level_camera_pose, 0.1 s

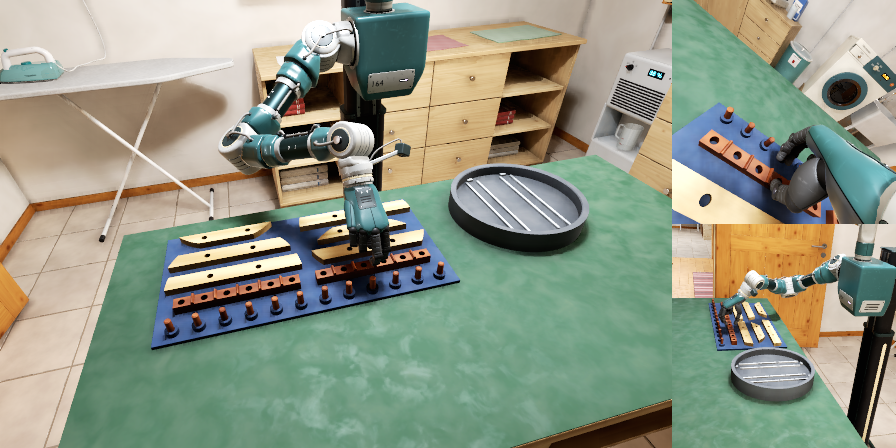R 55 521 587, 0 100 0, 24 0 -97, 27, tips 16 26 123, 23 68 124, 6 69 124, -10 40 65, -22 39 59. Base. Camera 586, -2 61 79, 100 4 0
R514630397500600500524500403027t500500500i500500500m500500500r500500500l500500500 B500500500

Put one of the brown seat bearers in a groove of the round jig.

R514633397500600500524500403024i500501501
